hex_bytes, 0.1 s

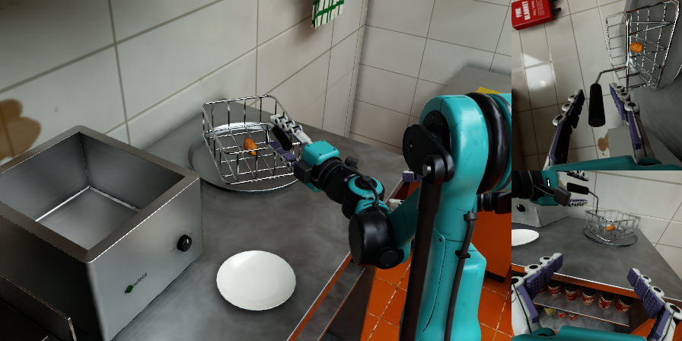R 313 658 876, -87 25 41, 45 8 89, 116. L 57 552 918, -55 0 83, 0 100 0, 51. Camera 739, 1 57 82, 100 -2 0

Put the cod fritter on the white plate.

8008008008008008000008197FB7887C782A7BD8E5
